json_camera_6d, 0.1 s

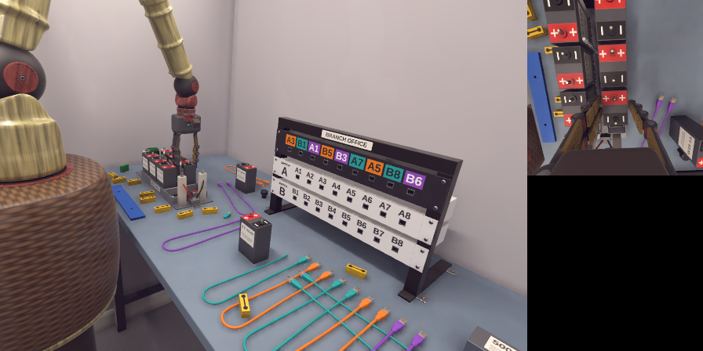R -286 -44 1094, -9 94 33, 77 -14 62, 55. Base. Camera 440, 9 -94 -33
{"arm": {"position": [-0.286, -0.044, 1.094], "rotation": [-0.628, -0.313, 0.713, 0.773, -0.144, 0.618], "gripper": 0.055}, "base": [0.000, 0.000, 0.000]}

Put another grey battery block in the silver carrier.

{"arm": {"position": [-0.286, -0.047, 1.093], "rotation": [-0.629, -0.314, 0.712, 0.772, -0.145, 0.618], "gripper": 0.062}, "base": [0.000, 0.000, 0.000]}
